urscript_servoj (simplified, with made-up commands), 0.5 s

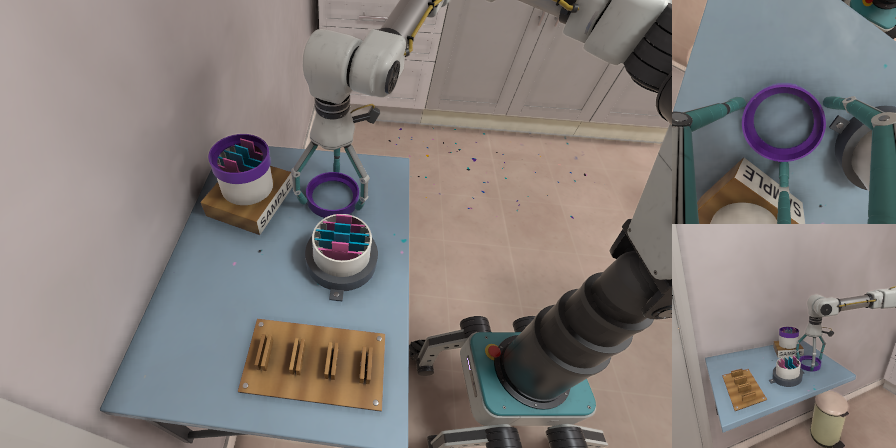R joints 101 54 -104 117 89 -81 -19, 543 -231 26, 0 0 -100, 13 99 0, 118, tips 0 -65 200, 57 33 200, -56 32 200. Torso joints 308. Base. Camera 541 329 623, -1 -62 -79, -100 0 1
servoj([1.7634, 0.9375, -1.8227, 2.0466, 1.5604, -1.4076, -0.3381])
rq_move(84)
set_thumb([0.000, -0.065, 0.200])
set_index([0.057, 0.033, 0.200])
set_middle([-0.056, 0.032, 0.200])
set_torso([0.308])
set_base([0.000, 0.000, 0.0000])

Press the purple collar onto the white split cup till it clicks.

servoj([1.7508, 0.9368, -1.8261, 2.0432, 1.5498, -1.3980, -0.3390])
rq_move(75)
set_thumb([0.000, -0.066, 0.199])
set_middle([-0.057, 0.033, 0.200])
